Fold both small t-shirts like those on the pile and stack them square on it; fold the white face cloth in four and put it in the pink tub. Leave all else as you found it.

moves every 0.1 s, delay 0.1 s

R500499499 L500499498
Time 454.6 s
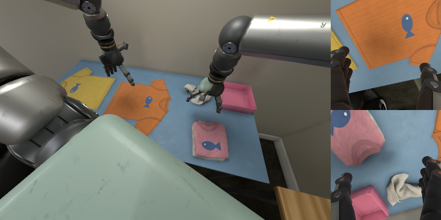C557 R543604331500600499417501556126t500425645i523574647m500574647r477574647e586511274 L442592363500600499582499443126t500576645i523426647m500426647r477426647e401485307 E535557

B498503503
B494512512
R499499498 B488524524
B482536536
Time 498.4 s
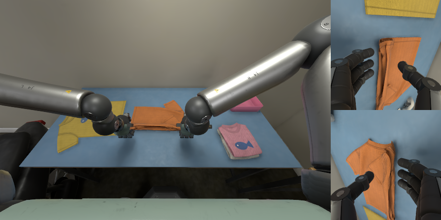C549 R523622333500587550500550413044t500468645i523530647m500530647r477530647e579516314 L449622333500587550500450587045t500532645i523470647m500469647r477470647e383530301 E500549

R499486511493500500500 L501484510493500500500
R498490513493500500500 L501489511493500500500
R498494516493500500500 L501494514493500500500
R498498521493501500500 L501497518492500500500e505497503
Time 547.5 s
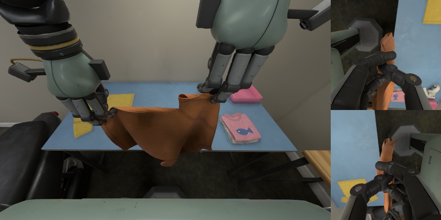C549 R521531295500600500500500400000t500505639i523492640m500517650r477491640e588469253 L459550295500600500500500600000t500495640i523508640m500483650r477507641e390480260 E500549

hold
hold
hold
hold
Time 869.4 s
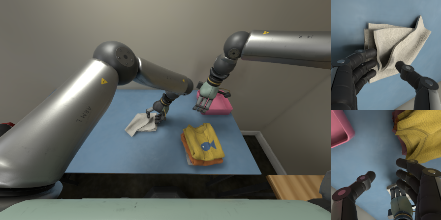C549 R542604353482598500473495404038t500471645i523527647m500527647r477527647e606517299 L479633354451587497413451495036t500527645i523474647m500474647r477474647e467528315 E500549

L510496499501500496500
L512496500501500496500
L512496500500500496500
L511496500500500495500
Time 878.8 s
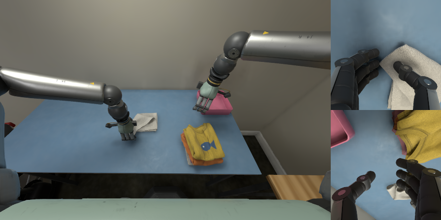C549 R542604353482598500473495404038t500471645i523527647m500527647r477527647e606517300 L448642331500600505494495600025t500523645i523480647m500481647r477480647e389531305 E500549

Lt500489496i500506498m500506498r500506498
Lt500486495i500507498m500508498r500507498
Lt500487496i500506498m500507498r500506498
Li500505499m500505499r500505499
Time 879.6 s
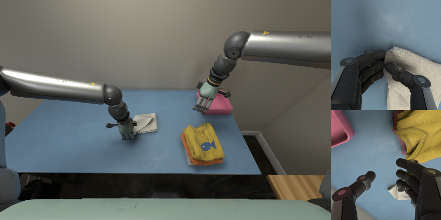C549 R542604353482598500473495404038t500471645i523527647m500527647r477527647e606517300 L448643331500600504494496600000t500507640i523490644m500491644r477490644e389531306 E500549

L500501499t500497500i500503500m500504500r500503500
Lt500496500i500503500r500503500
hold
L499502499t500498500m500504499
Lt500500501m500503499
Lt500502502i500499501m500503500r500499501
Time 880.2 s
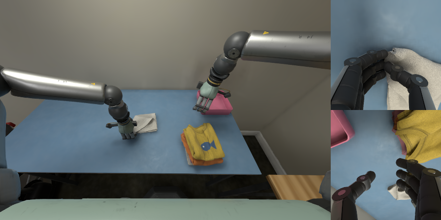C549 R542604353482598500473495404038t500471645i523527647m500527647r477527647e606517300 L448643331500600504494496600000t500505641i523495644m500492645r477495645e389532306 E500549

L500501499t500499500i500501500m500505499r500501500
Lt500495498i500503499m500507498r500503499
L499502499t500494498i500504499r500504499
Lm500507497r500504499
Lm500507497
Lt500494498i500502500
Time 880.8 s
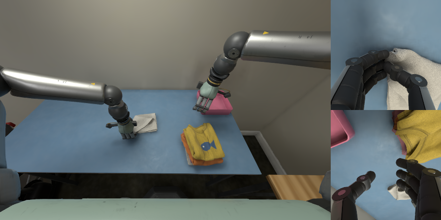C549 R542604353482598500473495404038t500471645i523527647m500527647r477527647e606517300 L448643331500600504494496600000t500504641i523497644m500492646r477497644e389532306 E500549

Lm500508497r500502499
hold
Lm500509497r500502499
L500499499i500501499
L500498499500499500500r500502499
L501497499501499500500t500494497
L501494499501499500500i500501500
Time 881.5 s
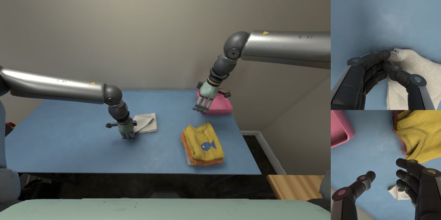C549 R542604353482598500473495404038t500471645i523527647m500527647r477527647e606517300 L448643331500600504494496600000t500503641i523499644m500491647r477498644e389531306 E500549

L501492499501499500500m500510496
L501490500501499500500
L501490500501499500500r500501500
L502491500
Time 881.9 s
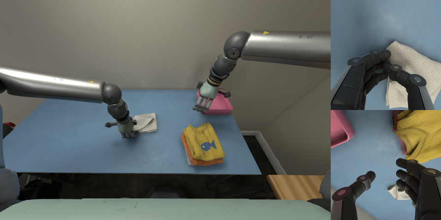C549 R542604353482598500473495404038t500471645i523527647m500527647r477527647e606517300 L448640331499600506492494600000t500503641i523500644m500491647r477499643e389530305 E500549

L501493499500499500500
L501494499501499499500t500494497r500501500
L501495499m500511496
hold
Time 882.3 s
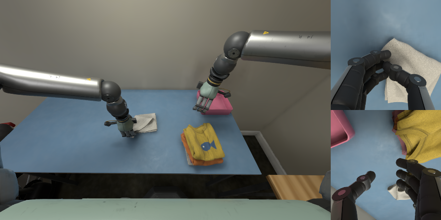C549 R542604353482598500473495404038t500471645i523527647m500527647r477527647e606517299 L449637331500600507491493599000t500503641i523500644m500491647r477500643e388528304 E500549

hold
L500499498501500500500i500501500
L501498497t500496498i500499500m500509496r500499500
L501496497502501500500t500504501i500493502m500502498r500493502
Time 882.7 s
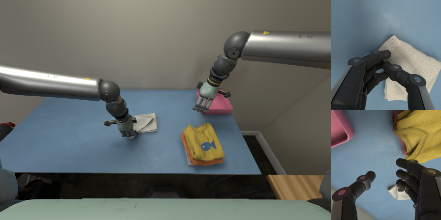C549 R542604353482598500473495404038t500471645i523527647m500527647r477527647e606517299 L449636331500600507491493599000t500503641i523500644m500491647r477500643e388528304 E500549

L502496496t500508503i500491503m500500499r500491503
L502496495501501500500t500512504i500489503m500495500r500488503
L502496495502501500500t500508503i500494502m500498500r500494502
L501495495t500508502i500494501m500495500r500493501
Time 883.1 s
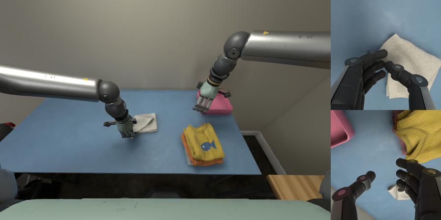C549 R542604353482598500473495404038t500471645i523527647m500527647r477527647e606517300 L450635330500600509492491599001t500509643i523492646m500490647r477493646e387527303 E500549

L501495495502501500500t500503501i500497500m500498500r500498500
L502496496t500505501i500495500m500496500r500495500
L502497496t500501500i500498500m500499500r500498500
L501497497501501501500t500504500i500496500m500496500r500495500
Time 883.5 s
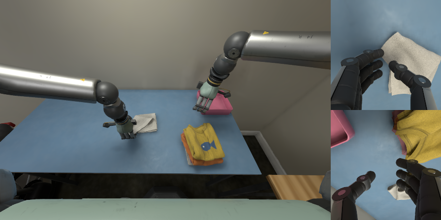C549 R542604353482598500473495404038t500471645i523527647m500527647r477527647e606517300 L450633328501599512493488599011t500515645i523487647m500486647r477487647e387527303 E500549

L500498498502501501500t500507500i500493500m500494500r500493500
Lt500510500i500490500m500490500r500490500
Lt500512500i500488500m500489500r500489500
Lt500512500i500488500m500488500r500488500
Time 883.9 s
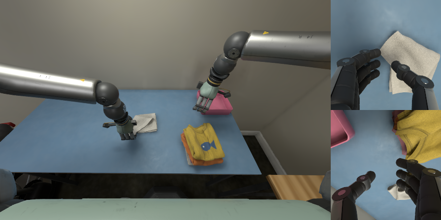C549 R542604353482598500473495404038t500471645i523527647m500527647r477527647e606517300 L450632328500599514494486599023t500521645i523480647m500480647r477480647e387526303 E500549

Lt500510500m500491500
hold
hold
R497499498499503501500 L499496498
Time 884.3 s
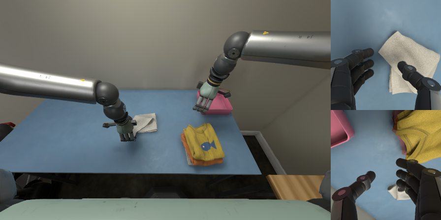C549 R542604353482598500473495404038t500471645i523527647m500527647r477527647e606517300 L450632328500599514494486599046t500532645i523469647m500469647r477469647e387526303 E500549

R493500497498507501500 L497492498
R490501496498508502500 L495488498
R488501496499507502500 L494486499
R486501495499508502500 L494485499
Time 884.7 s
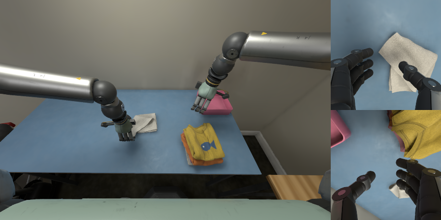C549 R539604352480598499466492406038t500471645i523527647m500527647r477527647e606518300 L449629327500599514494486599048t500534645i523468647m500468647r477468647e386525301 E500549

R484501495498508502500 L493486498
R483501495498507502500 L492487498
R481501494498507502500t500501500i500499500m500499500r500499500 L491490498
R480502493498508502500 L489492499499500499500
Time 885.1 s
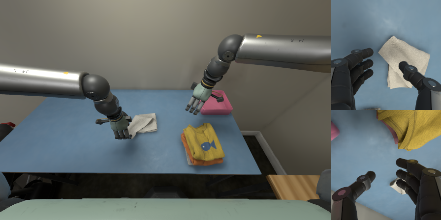C549 R533605350478597499456489411038t500471645i523527647m500527647r477527647e604520302 L446623327500599514494486599048t500534645i523468647m500468647r477468647e382522297 E500549

R479502493498508501500 L487494499499501498500
R478501494498507501500 L483495499499501498500e485501484
R477502494498508502500t500501500i500499500r500499500 L480495499498501498500
R477503493498508502500 L478495499498501498500
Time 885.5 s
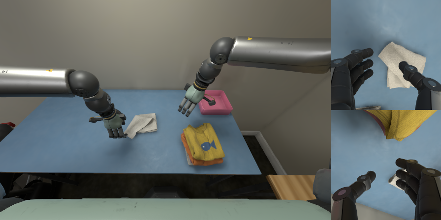C549 R523606348476597499446485417037t500472645i523527647m500526647r477527647e601521305 L440621327502599512495488599048t500534645i523468647m500468647r477468647e376522291 E500549

R478503493498508502500e490503507 L476495499498501499500
R477503493499507502500e489502507 L475496499498501499500
R477503493499507502500t500501500m500499500 L474496499498501498500
R477503492498508502500 L472495500
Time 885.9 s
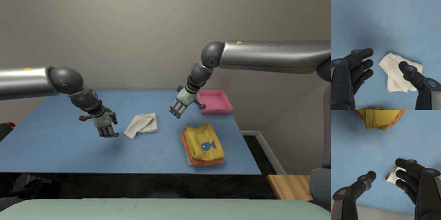C549 R513607345473596499437482425036t500472645i523526647m500526647r477526647e597523309 L430619327505599509496491600048t500534645i523468647m500468647r477468647e368525281 E500549

R478503493498508502500 L472496499498501499500
R479503494498507502500 L473496499498501498500
R480503494498507502500 L474496499498501498500
R480504494498508502500 L475497499e493504486
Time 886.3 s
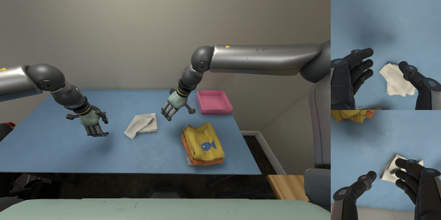C549 R503609343470595500429478433035t500473645i523526647m500526647r477526647e592525312 L418617327509599506497494600048t500534645i523468647m500468647r477468647e361529271 E500549

R479504493497509503500 L476497500499501499500
R478505493496510503500 L478497500498501498500
R477506493496510502500 L481497499
R476506493496509502500e483507508 L484498499498501499500
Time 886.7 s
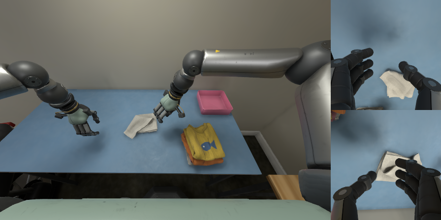C549 R493611340467594499421472445035t500473645i523526647m500526647r477526647e586529315 L407616328511599504499496600048t500534645i523468647m500468647r477468647e358532265 E500549

R476507493497509503500e483508507 L487498499498501499500
R475507493497509503500e482510507 L491498499498501498500
R475508492496509503500e481512507 L495498500
R475508492496509503500e482510506
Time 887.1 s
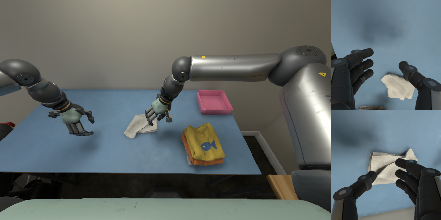C549 R482615337464593499415467458035t500473645i523526647m500526647r477526647e579532318 L400616328514599501500499600048t500534645i523468647m500468647r477468647e357534263 E500549

R476508492496510503500e482511505
R478508494497509502500e482512505 L501499498
R478508494497509502500
R480509494496509503500
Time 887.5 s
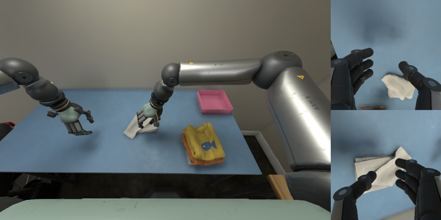C549 R471618335461592499412462473035t500473645i523526647m500526647r477526647e571537321 L400616328514599500500500600048t500534645i523468647m500468647r477468647e357534262 E500549

R482510494496509503500
R484509495497509502500
R486509496497510502500
R490509497496510503500 L501499499
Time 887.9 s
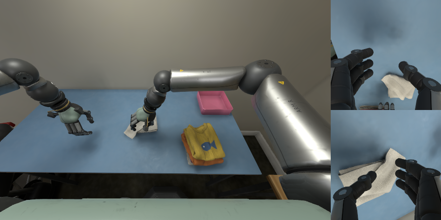C549 R462623332458591499410458488035t500473645i523526647m500526647r477526647e565543322 L400616328514599500500500600048t500534645i523468647m500468647r477468647e357534262 E500549

R493509498496509503500
R495509499
R496510499
R497511499
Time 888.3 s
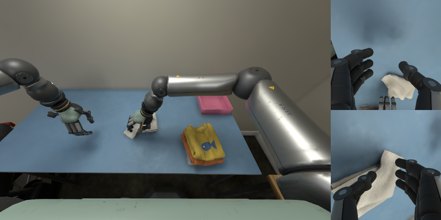C549 R458627332455589500411455501035t500473645i523526647m500526647r477526647e563548323 L400616328514599500500499600048t500534645i523468647m500468647r477468647e357534263 E500549

R498511499
R498511498
R498511499
R499511499
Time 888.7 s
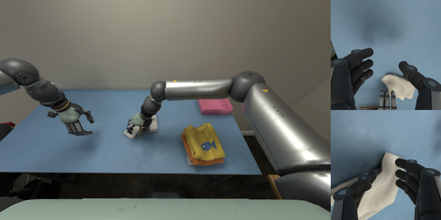C549 R456632332455589500411455500035t500473645i523526647m500526647r477526647e562551323 L400616328514599500500500600048t500534645i523468647m500468647r477468647e357534263 E500549

R500510499e496504500
R500507499e497501500
R499504499
R500502499
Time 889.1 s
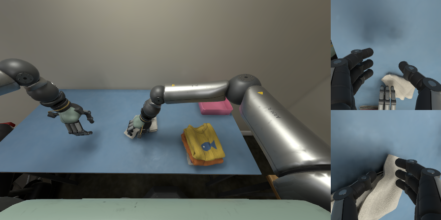C549 R455637332454589500411454500035t500473645i523526647m500526647r477526647e560553323 L400616328514599500500499600048t500534645i523468647m500468647r477468647e357534263 E500549

hold
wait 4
R502499499 L502499499
hold
hold
